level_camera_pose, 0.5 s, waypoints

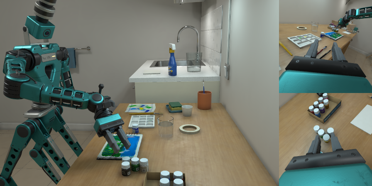R -78 374 755, 50 61 -62, -78 0 -63, 35. L -190 372 1271, 51 0 -86, -86 0 -51, 46. Camera 451, -1 24 97, 100 5 0
R480594439550561438422500437035 L452593568551500414414500449046

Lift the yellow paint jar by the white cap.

R483601436551557436422500437035
